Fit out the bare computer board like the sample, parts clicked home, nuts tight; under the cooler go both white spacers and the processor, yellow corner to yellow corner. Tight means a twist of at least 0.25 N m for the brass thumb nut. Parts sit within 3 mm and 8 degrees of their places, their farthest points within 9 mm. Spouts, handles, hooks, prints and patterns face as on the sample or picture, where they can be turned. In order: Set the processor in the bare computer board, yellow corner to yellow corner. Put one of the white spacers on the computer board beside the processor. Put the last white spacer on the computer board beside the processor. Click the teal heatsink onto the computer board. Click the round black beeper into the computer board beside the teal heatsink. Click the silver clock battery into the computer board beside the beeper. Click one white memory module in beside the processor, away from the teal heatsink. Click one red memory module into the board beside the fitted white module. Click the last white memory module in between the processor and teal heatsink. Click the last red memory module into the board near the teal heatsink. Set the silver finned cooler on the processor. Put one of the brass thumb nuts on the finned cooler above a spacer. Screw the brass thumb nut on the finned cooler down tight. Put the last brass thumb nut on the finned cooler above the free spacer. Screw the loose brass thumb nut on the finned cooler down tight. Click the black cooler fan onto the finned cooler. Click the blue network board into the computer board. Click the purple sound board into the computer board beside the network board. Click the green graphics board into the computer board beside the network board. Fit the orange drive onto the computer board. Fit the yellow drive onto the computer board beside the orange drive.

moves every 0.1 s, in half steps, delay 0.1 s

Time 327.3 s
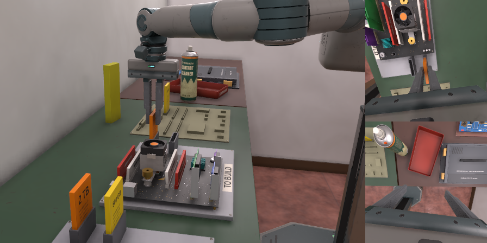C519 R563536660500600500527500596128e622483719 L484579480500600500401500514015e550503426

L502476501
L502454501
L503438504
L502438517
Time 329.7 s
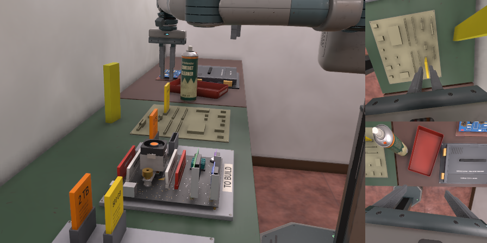C519 R563536660500600500527500596128e622483719 L489567572500600499401500515021e517501492

hold
hold
hold
hold
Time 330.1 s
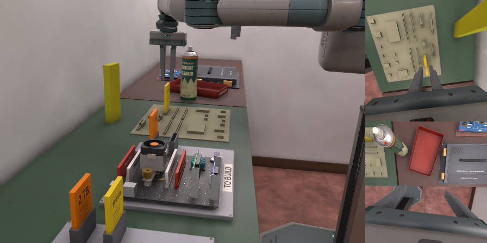C519 R563536660500600500527500596128e622483719 L490569574500600500401500514021e517501493

hold
hold
L500500496
L501500494
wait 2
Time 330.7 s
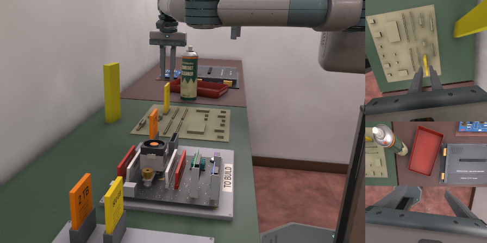C519 R563536660500600500527500596128e623483719 L489569573500600500401500515021e517502492

hold
L501506498
L501516498
L501530498
L501540498
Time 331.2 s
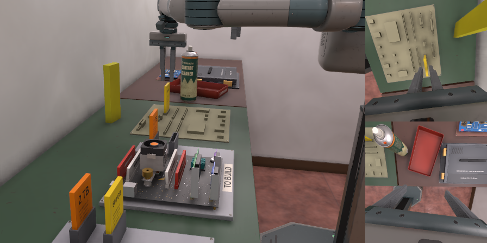C519 R563536660500600500527500596128e622483719 L489571573500600500401500514021e517503493

L502540496
L504536497
L503528499
L501522498
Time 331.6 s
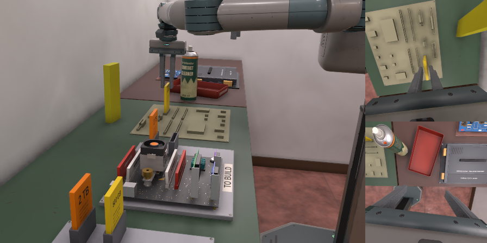C519 R563536660500600500527500596128e622483719 L489577573500600500401500514021e517506493

L501514498
hold
hold
L504500497500498500479
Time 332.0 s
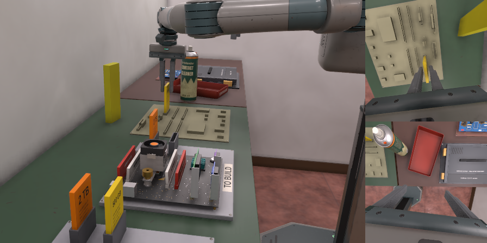C519 R563536660500600500527500596128e622483719 L489580573500600500401500514021e517508493

hold
hold
L501498498
hold
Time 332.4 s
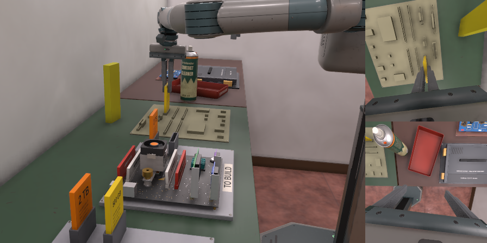C519 R563536660500600500527500596128e622483719 L489580573500600500401500514008e518508493

hold
L501484498
L502468496
L504442488
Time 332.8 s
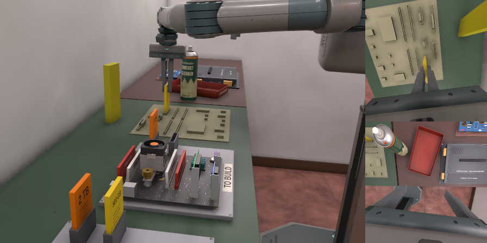C519 R563536660500600500527500596128e622483719 L489578573500600500401500514008e517507493

L504428475
L506428449
L510446420
L512466389
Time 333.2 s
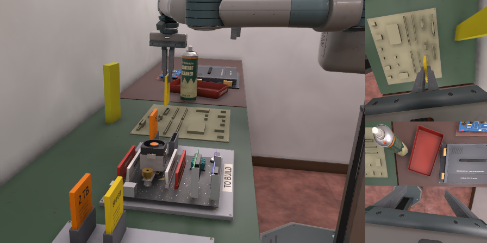C519 R563536660500600500527500596128e623483719 L490567567499600500401499514008e518501485

L514484368
L515492357
L516494355
L516494355
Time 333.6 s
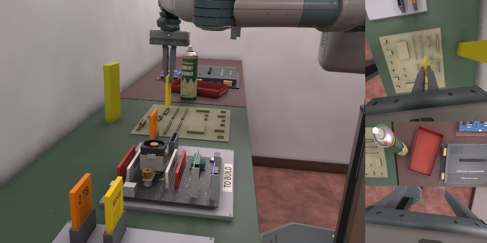C519 R563536660500600500527500596128e623483719 L492565543499600500401499514008e524501464

L515496357e555492384
L515496357
L515496357
L515494357
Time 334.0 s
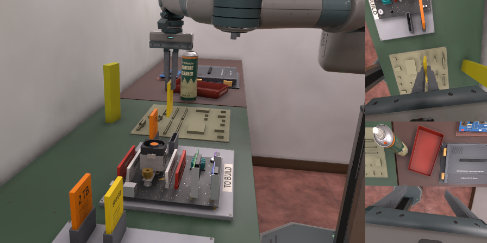C519 R563536660500600500527500596128e622483719 L494565519499600500401499514008e535500443

L516494355
L517494358
L517494362
L515496375
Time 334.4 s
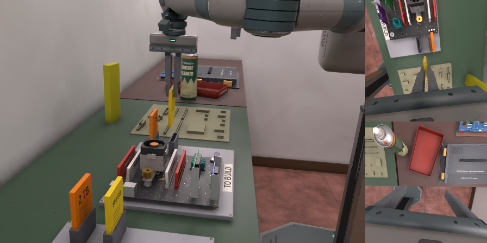C519 R563536660500600500527500596128e622483719 L496564497499600500401499514008e546500430

L514498395498502499500
L509504426
L506510454
L504510479
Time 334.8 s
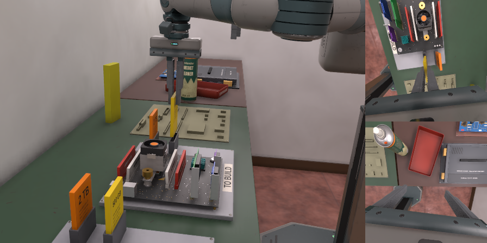C519 R563536660500600500527500596128e622483719 L498565480500600500401500514008e557500419

hold
hold
hold
hold
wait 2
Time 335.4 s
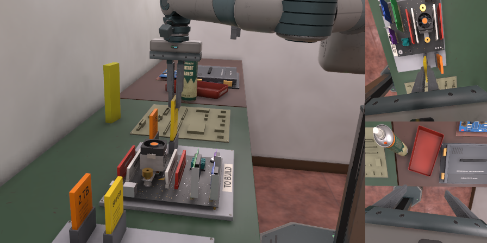C519 R563536660500600500527500596128e622483719 L498566478500600500401500515008e559501418

L501496503
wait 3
L503500499
L503502499500498500500
L503506499
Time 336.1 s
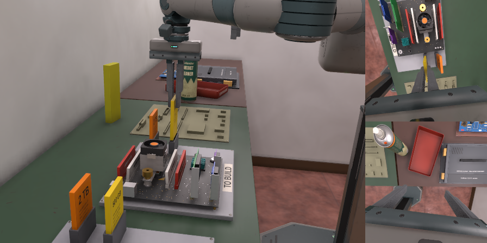C519 R563536660500600500527500596128e622483719 L498566479500600500401500515008e559501418

L503508499
L504510500
L504510500
L503516499
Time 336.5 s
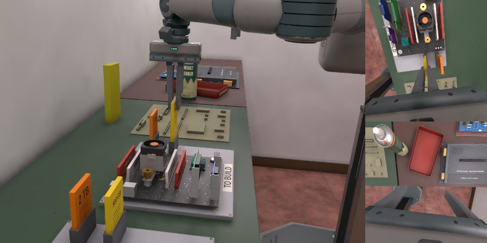C519 R563536660500600500527500596128e622483719 L498567478500600500401500514008e559501418

L503522499
L502524501e493500505
L502520501
hold
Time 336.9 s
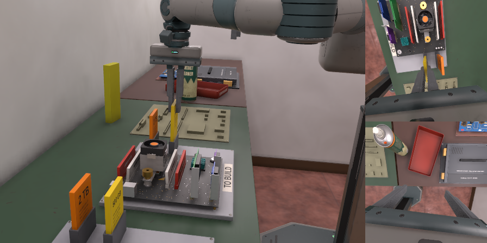C519 R563536660500600500527500596128e622483719 L498570478500600500401500514008e559502418

hold
hold
L503506499
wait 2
L503518499
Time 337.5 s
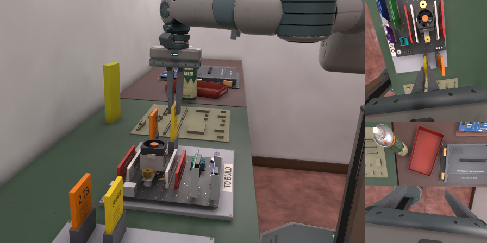C519 R563536660500600500527500596128e622483719 L498571478500600500401500514008e559501418

L503528499
L503538499
L503540499
L503542499
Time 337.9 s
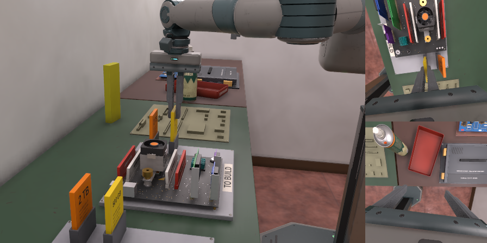C519 R563536660500600500527500596128e622483719 L498574478500600500401500514008e559502418

L503540499
L503530499
hold
L503520499
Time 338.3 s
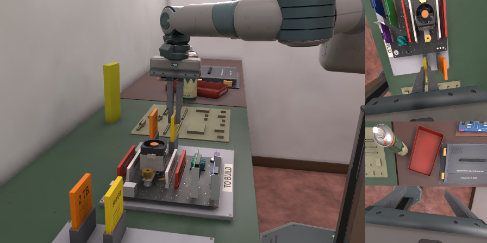C519 R564536660500600500527500596128e622483719 L498577478500600500401500514008e558503419

L503516499
L503512499
L503510499
hold
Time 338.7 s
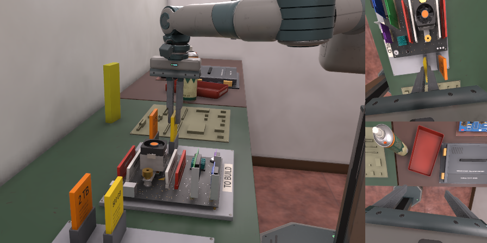C519 R563536660500600500527500596128e622483719 L498577478500600500401500514008e558503419

hold
L503520499
L503532499
L503544499
L503552499
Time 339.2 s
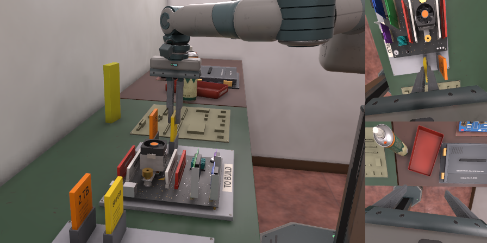C519 R564536660500600500527500596128e622483719 L498577478500600500401500514008e558503419

L503556499
L503554499
L503544499
L503532499
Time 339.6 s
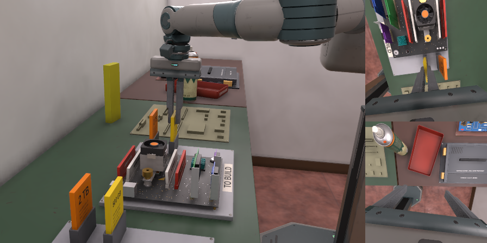C519 R564536660500600500527500596128e622484719 L498577479499600500401499513008e558504419

L503520499
L503512499
L503510499
hold
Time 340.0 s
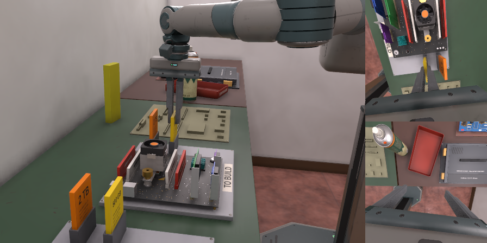C519 R563536660500600500527500596128e622484719 L498577479500600499401500513008e558504419

hold
hold
hold
L501498498
hold
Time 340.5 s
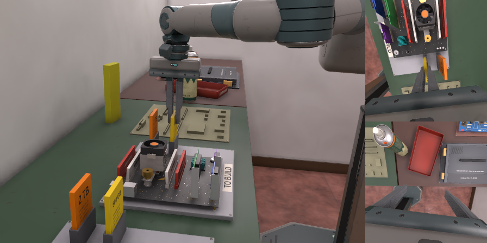C519 R563536660500600500527500596128e622483719 L498577479500600499401500514008e558504419

hold
hold
L503498499
hold
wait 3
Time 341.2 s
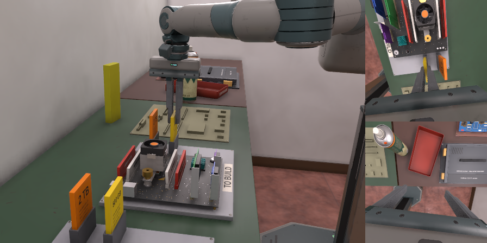C519 R563536660500600500527500596128e622483719 L498577479500600499401500514008e558503419

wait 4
L503500499500500500510
L503506499500500500507
L503510499
hold
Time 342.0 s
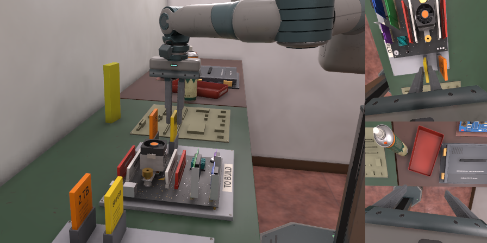C519 R563536660500600500527500596128e622483719 L498578478500600499401500513015e558504418

hold
hold
L504492502
L504482502
L502464501
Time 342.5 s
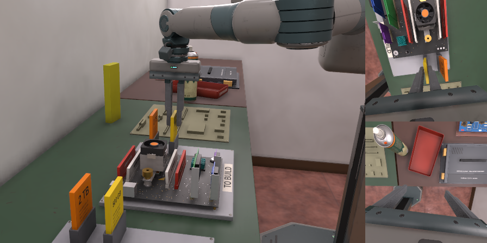C519 R563536660500600500527500596128e622483719 L498578478500600499401500514015e558504418

L503444499
L504428500500500500505
L507424499
L512430499500500500533
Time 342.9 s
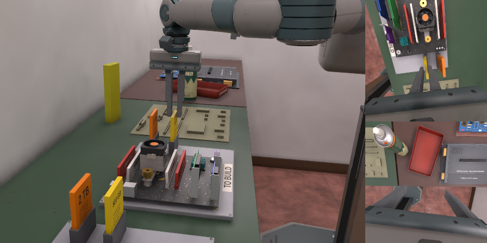C519 R563536660500600500527500596128e622483719 L499569478500600500401500514020e559501418

L519438498
L524446497500500500531
L530450495
L531452496500500500531
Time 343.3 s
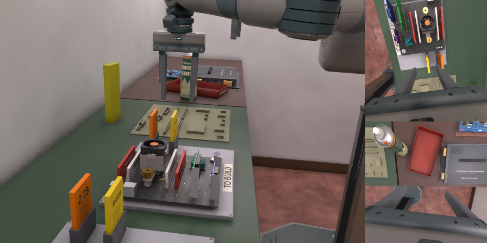C519 R563536660500600500527500596128e622483719 L501559478500600500401500514080e561499417

L533452497
L531454496500500500519
L527460496
L521470498
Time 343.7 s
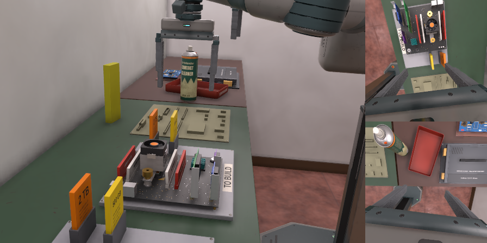C519 R563536660500600500527500596128e622483719 L507551477500600500401500514128e564497415

hold
hold
hold
hold
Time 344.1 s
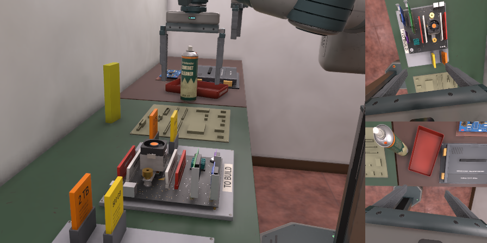C519 R563536660500600500527500596128e622483719 L508548477500600500401500514128e564496414

hold
hold
hold
hold
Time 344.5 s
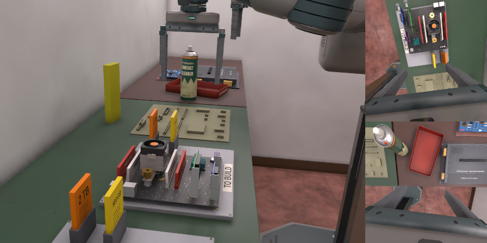C519 R563536660500600500527500596128e622483719 L508548477500600500401500514128e564496414

hold
hold
hold
hold
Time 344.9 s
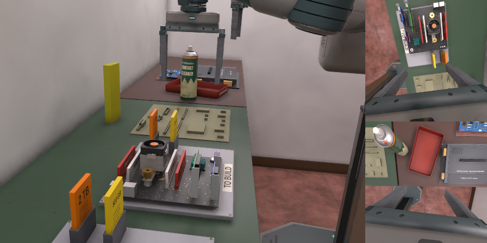C519 R563536660500600500527500596128e622483719 L508548477500600500401500514128e564496414

done
